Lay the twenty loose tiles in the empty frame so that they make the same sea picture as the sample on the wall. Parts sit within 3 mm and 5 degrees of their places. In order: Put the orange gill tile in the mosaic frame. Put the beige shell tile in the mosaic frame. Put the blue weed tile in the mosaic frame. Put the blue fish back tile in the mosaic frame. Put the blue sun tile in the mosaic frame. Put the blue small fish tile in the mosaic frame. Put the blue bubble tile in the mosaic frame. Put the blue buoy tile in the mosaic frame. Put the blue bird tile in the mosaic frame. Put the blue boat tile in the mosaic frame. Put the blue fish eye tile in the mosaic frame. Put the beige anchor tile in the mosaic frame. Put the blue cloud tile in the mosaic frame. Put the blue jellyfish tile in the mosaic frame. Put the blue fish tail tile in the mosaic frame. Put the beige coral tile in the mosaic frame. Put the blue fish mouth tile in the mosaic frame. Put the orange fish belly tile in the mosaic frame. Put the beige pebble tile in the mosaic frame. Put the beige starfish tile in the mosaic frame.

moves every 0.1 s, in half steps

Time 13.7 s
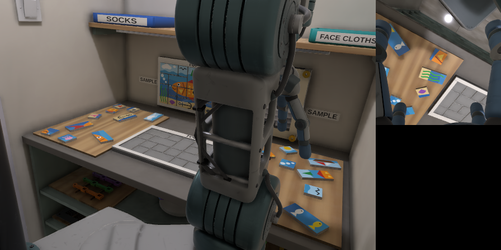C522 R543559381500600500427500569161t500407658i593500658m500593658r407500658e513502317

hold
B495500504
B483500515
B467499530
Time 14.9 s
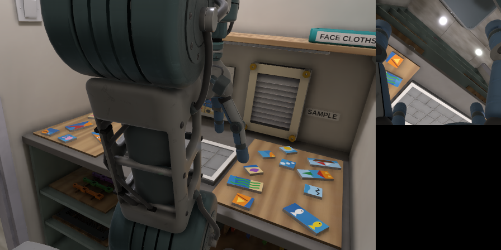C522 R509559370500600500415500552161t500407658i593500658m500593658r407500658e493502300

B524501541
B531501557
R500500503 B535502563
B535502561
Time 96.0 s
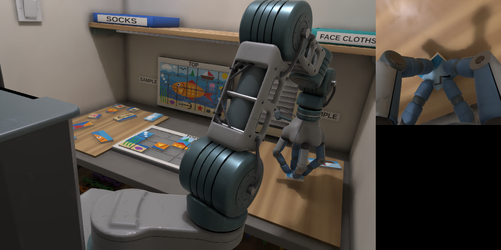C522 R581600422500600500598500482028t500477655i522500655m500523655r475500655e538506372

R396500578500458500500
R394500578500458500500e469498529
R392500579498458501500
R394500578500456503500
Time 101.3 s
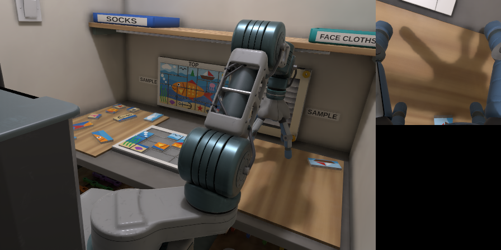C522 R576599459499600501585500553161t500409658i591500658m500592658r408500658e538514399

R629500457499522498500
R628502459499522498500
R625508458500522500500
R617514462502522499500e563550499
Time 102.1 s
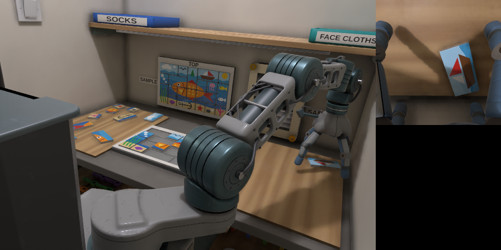C522 R616604445499600500596501529161t500409658i591500658m500592658r408500658e561530400

hold
hold
R500500500
hold
hold
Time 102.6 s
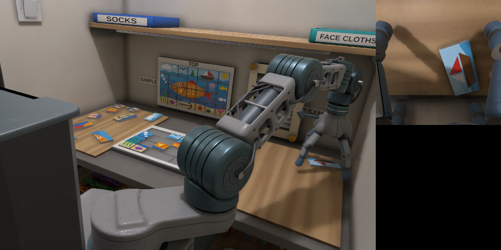C522 R616604445500600500596500529161t500409658i591500658m500592658r408500658e561531400

R498508501
R497516500
R497518500
R499516498502502499500
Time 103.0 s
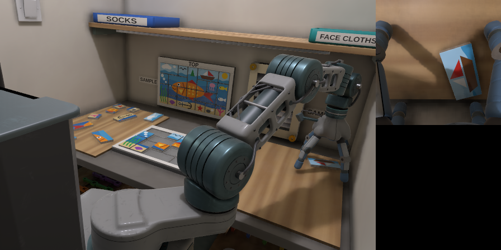C522 R616607445500600500596500529161t500409658i591500658m500592658r408500658e561531400

R500514500
R500508500
R496504501
R493502501
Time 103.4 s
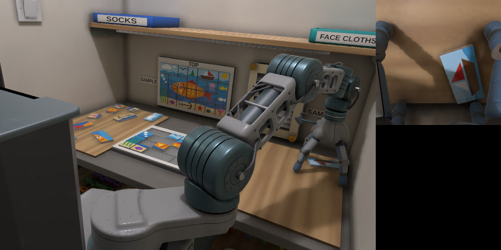C522 R615609445500600500596500528161t500409658i591500658m500592658r408500658e561531399

R486500501
R481500502
R476500501
R476500501
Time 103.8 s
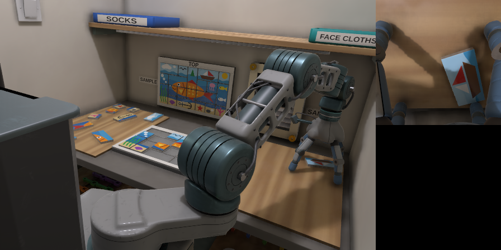C522 R611609446501600500596499528161t500409658i591500658m500592657r408500658e559528399

R481498502m500499500
R490496500
R498488501
R502480499
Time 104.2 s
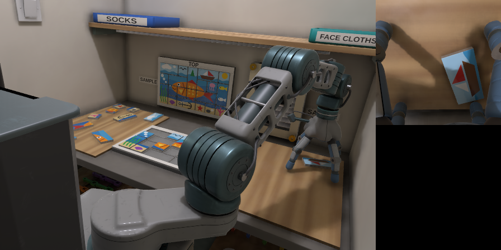C522 R609607446500600500596499528161t500409658i591500658m500591657r408500658e557526398

R503482500
R501490502t500505500i494500500m500494500r506500500
R501492502498498501500t500512500i488500500m500488500r512500500
R504492502498494501500m500488500
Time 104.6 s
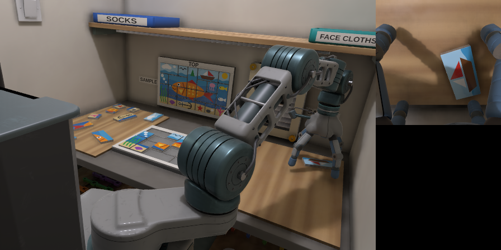C522 R610604446500600500596500529148t500417658i584500658m500584658r416500658e557526398

R510492510500486500500t500511500i489500500m500489500r511500500
R516496518500480500500t500511500i489500500m500489500r511500500
R521498524500474500500t500511500i489500500m500489500r511500500
R525502526500470500500t500511500i489500500m500489500r511500500
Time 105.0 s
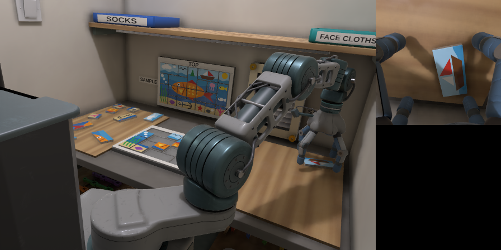C522 R613604450500600500590500544122t500430658i571500658m500571658r428500658e559530402

R526502523500470500500t500511500i490500500m500489500r511500500
R520504520500474500500t500511500i489500500m500489500r511500500
R513502513502484499500t500511500i489500500m500489500r511500500
R506502508502492499500t500510500i489500500m500489500r511500500
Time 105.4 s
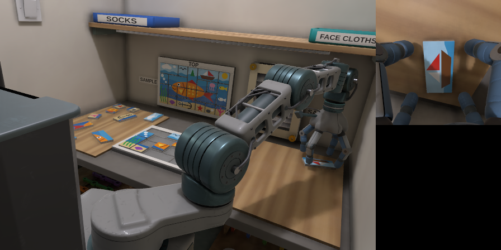C522 R617604453500600500582500558096t500443658i559500658m500558658r441500658e562538406

Rt500505500i491500500m500495500r505500500
R501500502500498500500t500504500i495500500m500495500r505500500
Rt500502499i497500499r503500499
Rt500508498i491500498m500489498r511500498
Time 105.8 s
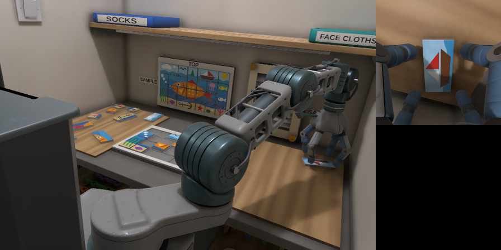C522 R617604453500600500581500559085t500449657i552500658m500553658r447500657e562538407

Rt500503499i496500499m500496499r504500499
R500504500t500499500i500500501m500500499r501500500
R500512500500502500500t500496501i503500501m500504501r497500501
R502518499
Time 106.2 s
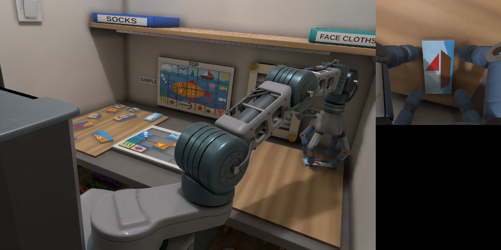C522 R617606453500600500581500558083t500449657i551500658m500551657r449500657e562539407

R502518499
R500516500t500505500i495500500m500495500r505500500
R500512500m500495500r505500500
R500508500t500505500i495500500m500495500r505500500
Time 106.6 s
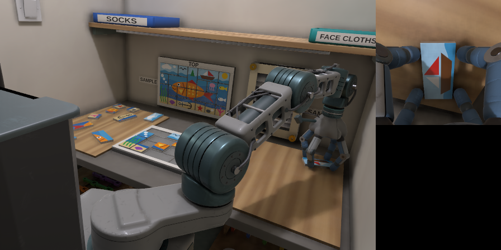C522 R618609453500600500581500558076t500453657i547500658m500548658r452500658e563539407

Rt500505500i494500500m500495500r505500500
Rt500505500i494500500m500495500r505500500
Rt500505500i494500500m500495500r505500500
Rt500501500i498500500m500498500r502500500
Rt500507498i489500497m500489497r510500497
R500498500t500513496i479500493m500480494r520500494
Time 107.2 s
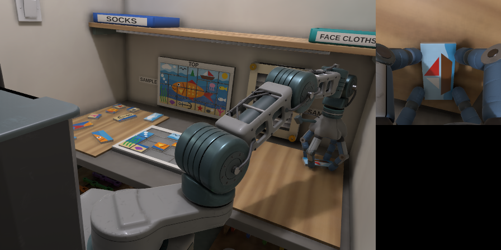C522 R618609453500600500582500558069t500456658i544500658m500544658r456500658e563539407

Rt500517494i473500490m500474491r526500491
R500498500t500514496i477500492m500479493r521500493
R500500500t500512497i480500493m500481494r520500494
R500498500t500513496i479500492m500480493r521500493
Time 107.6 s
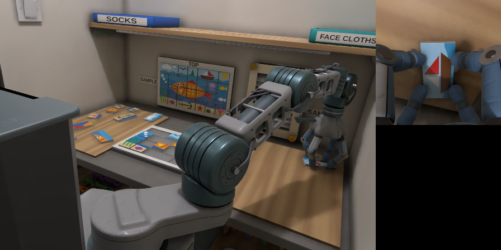C522 R618608453500600500582500558056t500462656i537500656m500537656r462500656e563539407

R500494500t500514496i478500492m500479493r522500493
R500492500
R498490501
R496490501500494500500
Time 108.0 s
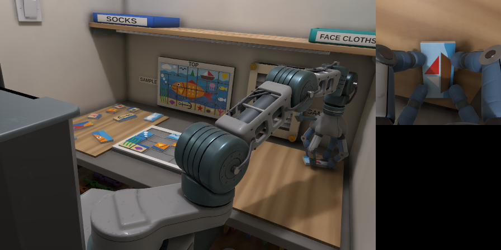C522 R617607453500600500581500558056t500462656i537500656m500537656r463500657e562539407

R488490501500486500500
R471492505500466500500
R452492510500446500500e478470484
R425492515500428500500
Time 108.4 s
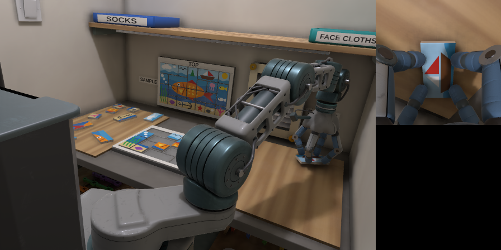C522 R610605455500600500561500579056t500462656i537500656m500537656r463500657e560534405

R405490518500418500500
R391484519500412500500
R386480520498410501500
R386480520498412501500
